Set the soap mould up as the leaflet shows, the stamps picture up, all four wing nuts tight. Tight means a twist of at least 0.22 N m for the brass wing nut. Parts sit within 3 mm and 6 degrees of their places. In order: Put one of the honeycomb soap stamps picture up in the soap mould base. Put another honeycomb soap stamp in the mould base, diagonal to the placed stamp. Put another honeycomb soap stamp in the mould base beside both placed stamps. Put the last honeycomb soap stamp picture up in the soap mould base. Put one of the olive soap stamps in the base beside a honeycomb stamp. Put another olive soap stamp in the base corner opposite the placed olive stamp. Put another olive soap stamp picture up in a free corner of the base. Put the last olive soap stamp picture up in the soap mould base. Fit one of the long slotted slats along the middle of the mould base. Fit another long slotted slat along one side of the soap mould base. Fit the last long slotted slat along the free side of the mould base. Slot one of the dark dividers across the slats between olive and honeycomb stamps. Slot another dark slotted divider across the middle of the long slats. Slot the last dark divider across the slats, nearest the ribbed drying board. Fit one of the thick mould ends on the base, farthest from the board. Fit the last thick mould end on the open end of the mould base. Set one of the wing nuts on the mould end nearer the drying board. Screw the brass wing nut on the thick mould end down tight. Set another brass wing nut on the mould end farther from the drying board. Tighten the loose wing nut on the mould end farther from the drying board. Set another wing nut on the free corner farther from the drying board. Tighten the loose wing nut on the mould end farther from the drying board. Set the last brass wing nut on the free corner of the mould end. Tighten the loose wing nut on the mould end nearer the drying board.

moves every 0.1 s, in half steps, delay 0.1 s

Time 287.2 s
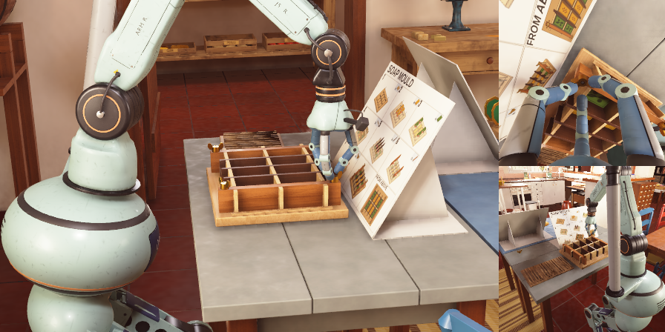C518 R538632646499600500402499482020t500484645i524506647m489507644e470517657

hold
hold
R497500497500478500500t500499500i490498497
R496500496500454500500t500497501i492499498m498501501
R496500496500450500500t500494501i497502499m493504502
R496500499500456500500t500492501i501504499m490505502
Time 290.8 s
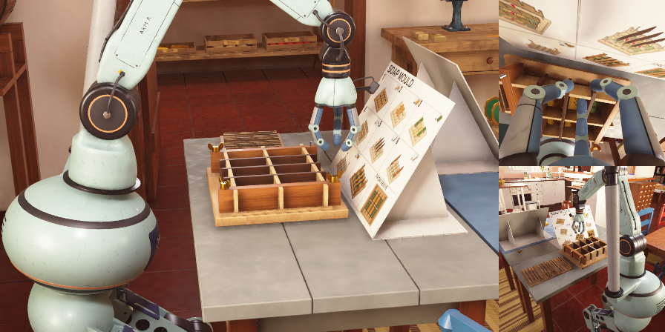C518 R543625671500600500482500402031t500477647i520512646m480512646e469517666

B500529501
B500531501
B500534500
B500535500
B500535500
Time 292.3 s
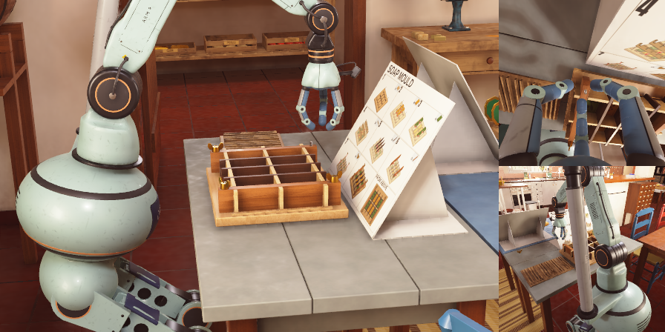C518 R539625712500600500482500402031t500477647i520512646m480512646e464517707

hold
hold
R510500521500484500500
R521500542500464500500
R531500563500442500500
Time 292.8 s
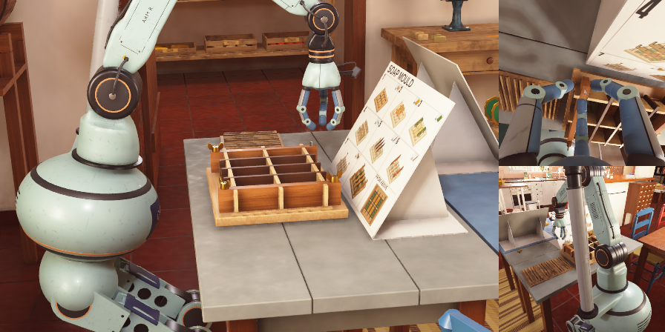C518 R539625713500600500487500401031t500477647i520512646m480512646e465518707

R536500575500424500500
R539500581500412500500
R540500582501402499500
R540500580501398499500
R537500574501398499500
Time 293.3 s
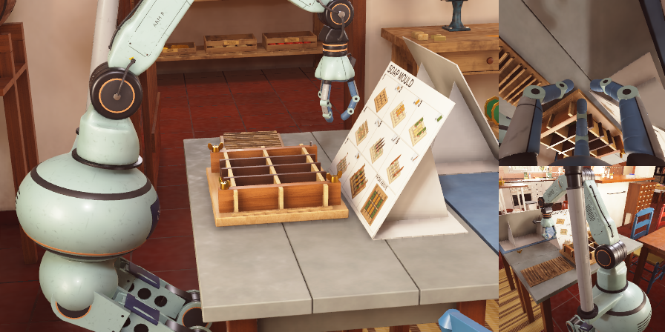C518 R549625733500600499556500417031t500477647i520512646m480512646e474524714

R536502573501398499500
R534502571501398499500
R534504571500400500500
R536506573500398500500
R537510574501396499500
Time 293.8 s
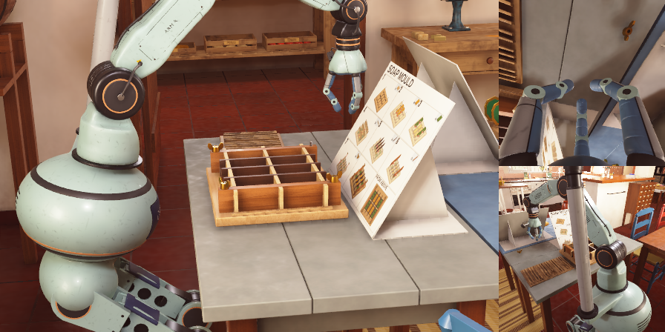C518 R559625753500600499600500498031t500477647i520512646m480512646e483533723

R537514574501400499500
R534520571501408499500
R531528563501418499500
R528534554501430499500
R522540546501440499500
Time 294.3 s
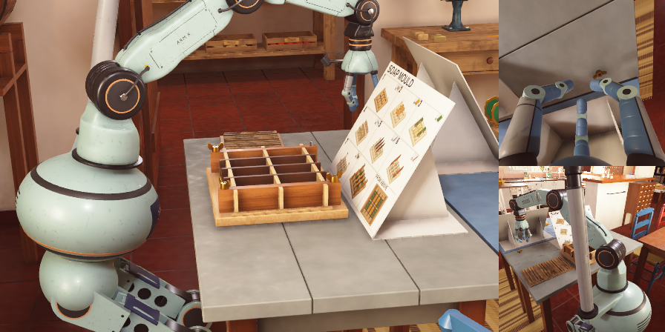C518 R569630772500600500565500576031t500477647i520512646m480512646e492550734

R515546534501452499500
R510550521501464499500
R506540511500480500500
R503528506
R501514501
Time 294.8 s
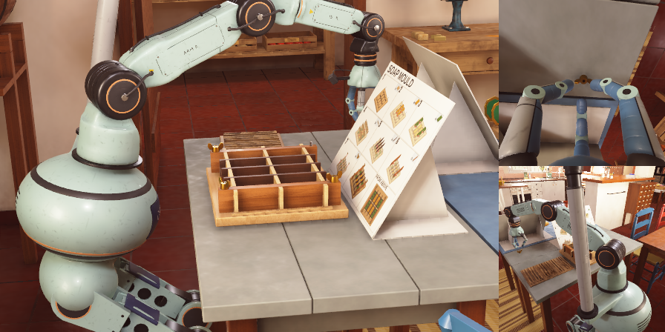C518 R573641780499600500530500595031t500477647i520512646m480512646e497563740

hold
hold
hold
hold
R500508503
R500516506
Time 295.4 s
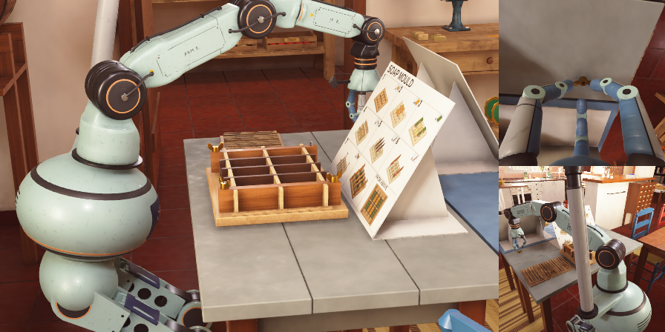C518 R573643780500600500530500595031t500477647i520512646m480512646e498564740

R502520504500502500500
R501522501
R500524500
R500524500
R500520500
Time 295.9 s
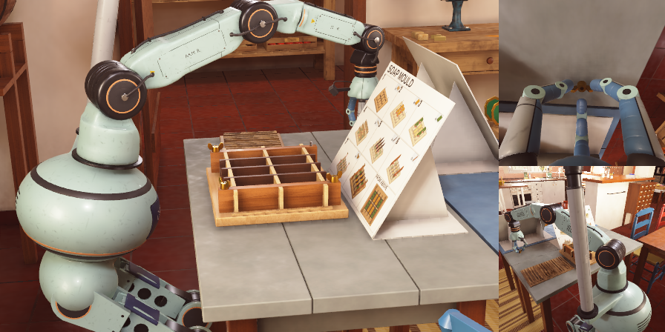C518 R573649781500600500531500595031t500477647i520512646m480512646e498567741

R500516500t500501500m501500500
R500510500t500504498i495498498m505498498
Rt500505500i496498500m504498500
R500502500t500505500
Ri498499501m502498501
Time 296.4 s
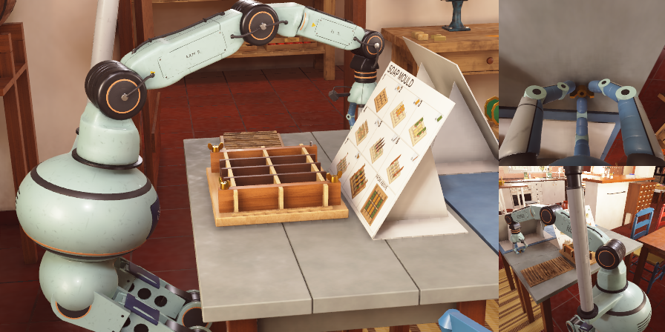C518 R573652781500600500531500595023t500481646i517510646m483510646e499568741

Rt500504500i497498500m503498500
Rt500505500i496498500m504498500
Ri496498500m504498500
Rt500505500i496498500m504498500
Rt500499500i496497500m499500500
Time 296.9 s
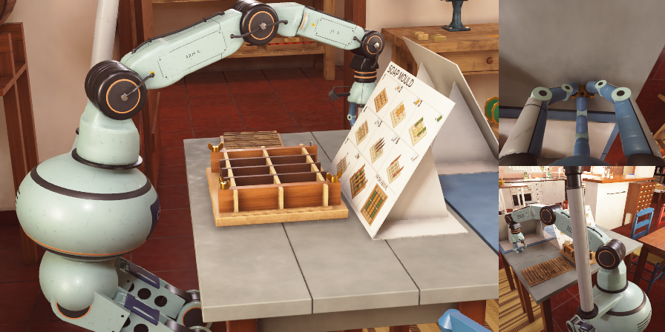C518 R573652781500600500531500595015t500486647i514508647m486508647e499568741

Rt500499500i495497500
Ri495497500
Rt500506498i495497497m507496497
Rt500511496i490495494m513493494
Rt500514494i486492490m518490491
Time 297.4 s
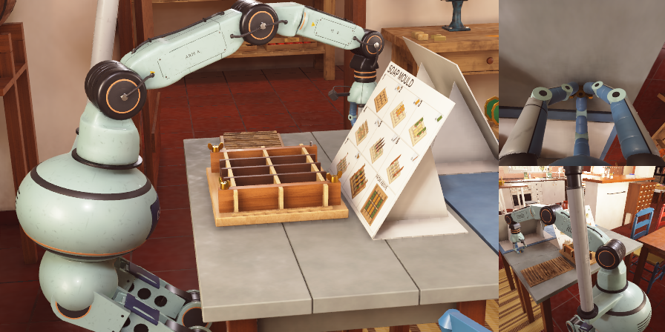C518 R573652781500600500531500595012t500486647i510505647m485508647e499568741

Rm516491491
hold
Rm515490491
hold
R500498500
R500480500
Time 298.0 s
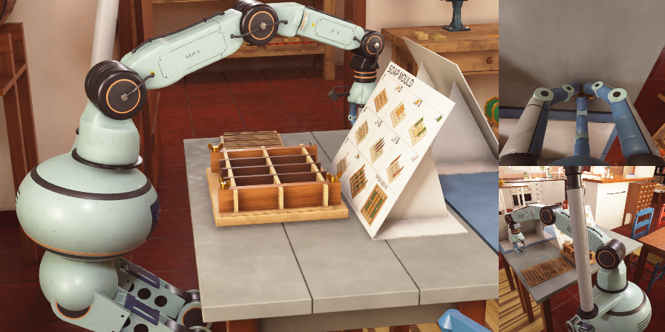C518 R573652781500600500531500595010t500488646i510505646m486508646e499568741

R499458499500498500500
R494438489500496500500
R490430479500496500500i487493492
R482432469500494500500
R476438458500494500500
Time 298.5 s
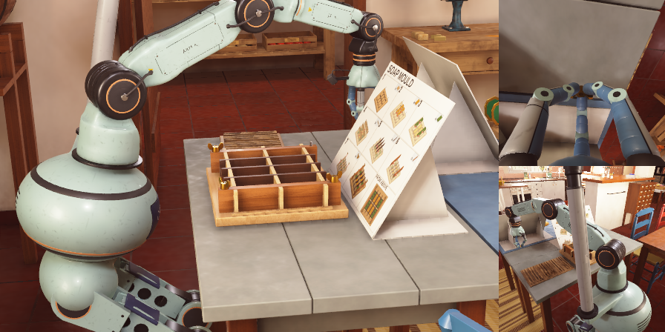C518 R571638778500600500528500596010t500487646i509505646m486508646e496560739

R470450444500492500500
R466456434500492500500
R458464425499490501500
R454474415499490501500t500512494i488494493
R448482404499488501500
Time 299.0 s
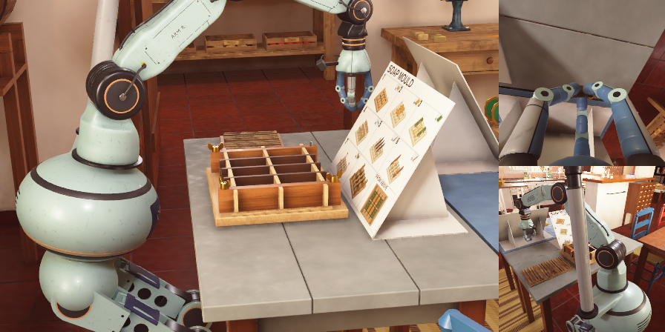C518 R562626761500600500520500598010t500488646i509505646m486508646e487540729

R442488395499488501500
R439494390499488501500
R441498388499486501500
R442502393499488501500
R444504394499490501500
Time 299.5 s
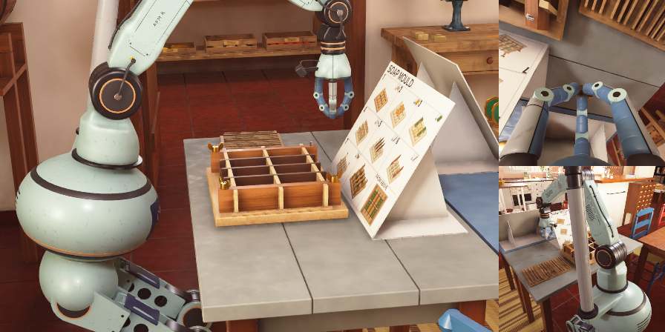C518 R546624732500600501508499600009t500488646i509505646m487508646e472523714

R451504406499492501500
R457504420499492501500
R466508437
R473510453497498500500
R484512471
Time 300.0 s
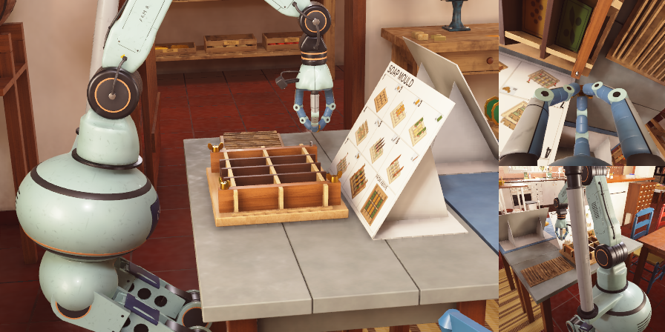C518 R534626710500600501502499600009t500488646i509505646m487508646e461516707

R494514486
R500510494i489495494m516489491
hold
hold
hold
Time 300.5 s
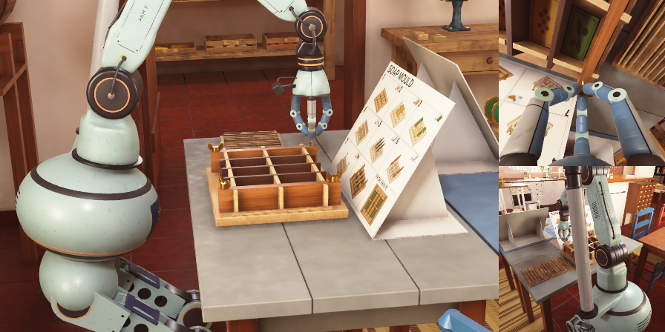C518 R532628707500600500502500600009t500488646i509505646m487508647e461515706

hold
R497500503499500499500
R493502504496500496500
R493504504497500494500
R497506503498500496500
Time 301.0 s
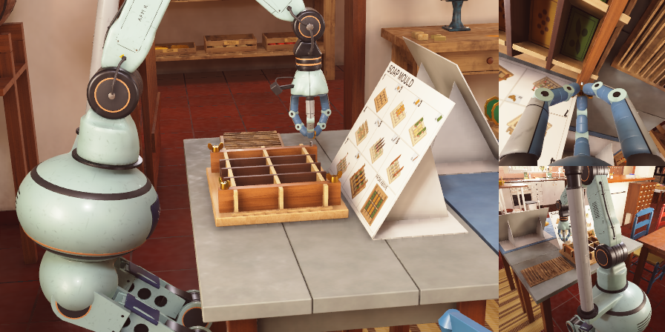C518 R531629708502600498502502600009t500488646i509505646m487508647e460515706

R500508500
R500510500
R500510500
R500510500i490496495m516489490
R500510500
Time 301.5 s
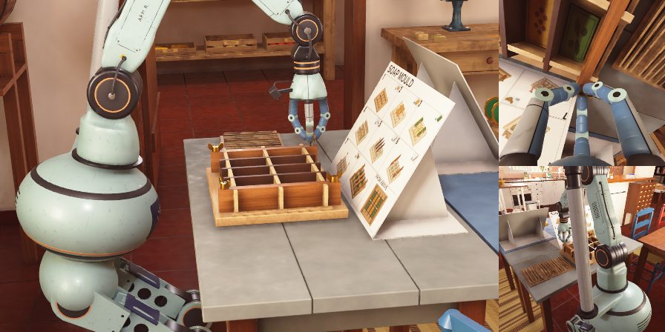C518 R531631708503600497502502600009t500488646i509505646m487508647e460515706

R500510500t501512493
R500508500
hold
R500500500
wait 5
Rt501510495i492496496m513490492
Rt500504498i497499498m505496497
R499500499t500499500i501500500m499500500
Rt500497500i503502500m498501500
Rt500495500i504502500m496502500
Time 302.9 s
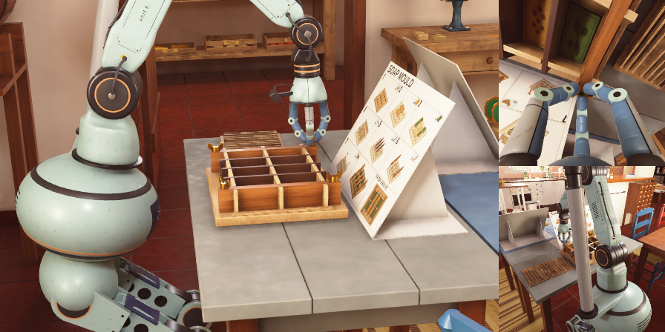C518 R531633708503600498502502600011t500487646i510506646m486509647e461516706

Rt500484500i516509500m487507499
Rt500486500i514508500m486508499
Ri511506501m492504500
Rt500497500m498501500
Rm502499500
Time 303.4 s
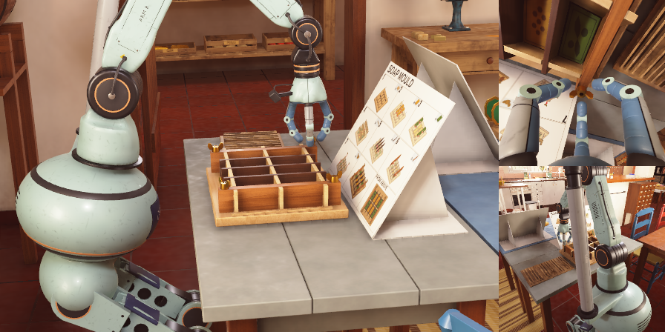C518 R531633708503600498502502600042t500472646i524514646m473516646e461516706

R499500504
R489498520502500504500
R478494537504500507500
R480494544504500504500
R488498541
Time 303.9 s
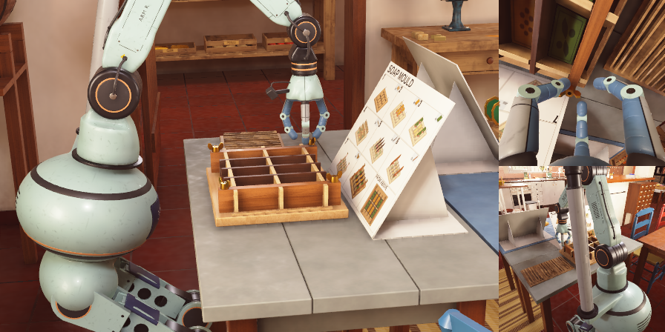C518 R528632713500600499502501600042t500471646i525514647m475515646e460515707

R505500535
R522500529
R534500516
R540502502
R535502484
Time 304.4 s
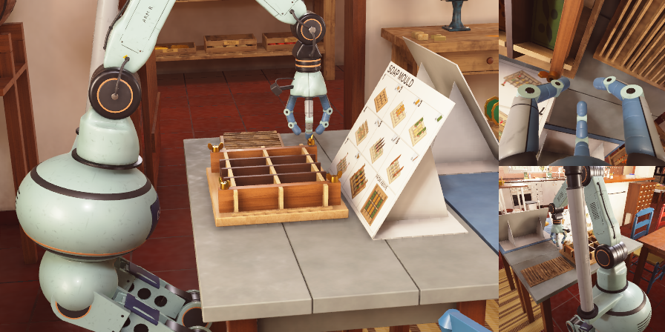C518 R532632720500600500502500600042t500471647i525514647m475515646e463517709

R528502471
R509500464t500498501
R491500463
R474502472t500495502
R463502484
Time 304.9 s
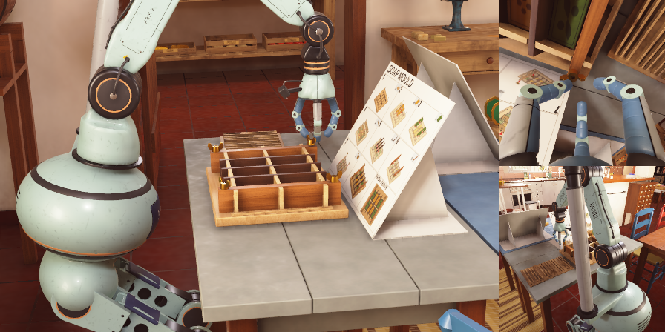C518 R535632713500600500502500600040t500474646i525514647m475515646e466518708

R458502501t500495501
R461502518
R477500530
R494500538
R514500535t500504499
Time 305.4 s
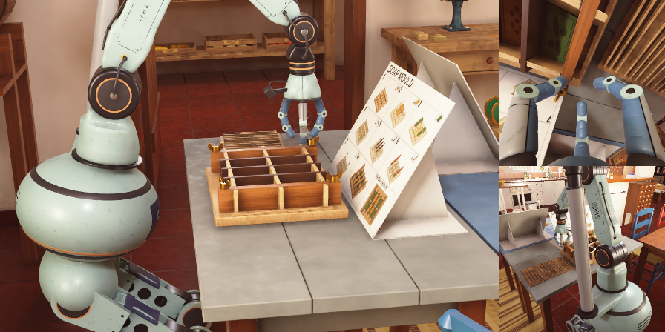C518 R528632716500600500501500600045t500466648i525514647m475515646e460515708

R529500525t500505499
R536500509t500506499
R539500493t500506499
R532502478t500504499
R518502467
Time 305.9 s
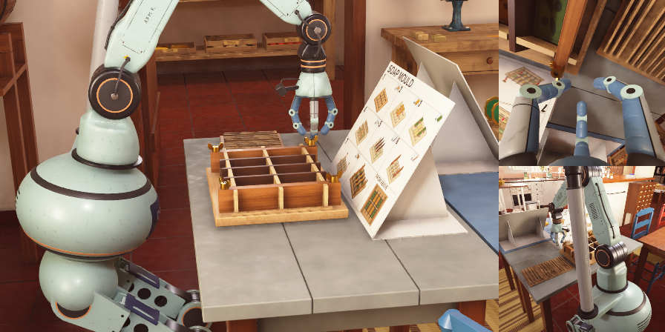C518 R535632719500600500502500600040t500474646i525514647m475515646e465518709

R499502463
R484500465t500496501
R468500478t500494502
R459502491t500493502
R458504510t500492502
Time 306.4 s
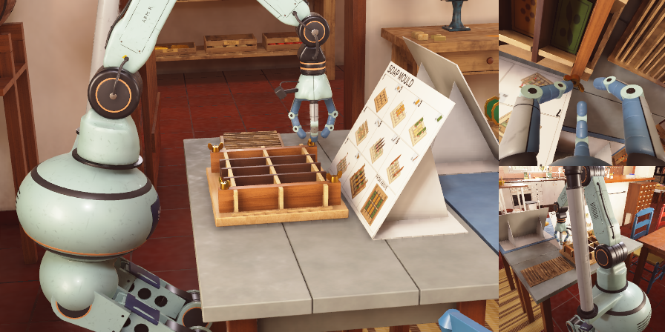C518 R533632712501600500501500600039t500476645i525514647m475515646e464517707

R462506525
R484504534t500497501
R504500537t500501500
R522500529t500503500
R534500519t500505499
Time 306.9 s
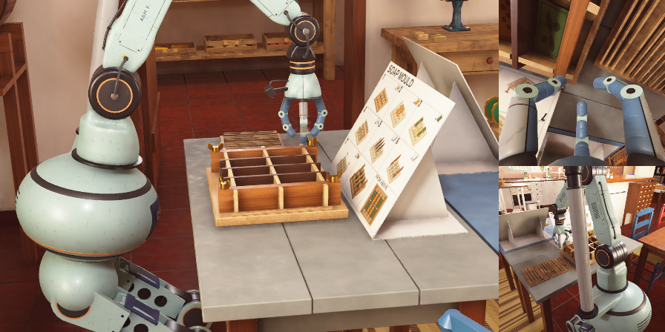C518 R528632718500600499502501600046t500465648i525514647m475515646e461515708

R540500502t500507499
R538500486
R526502472t500503499
R510502463
R491502463
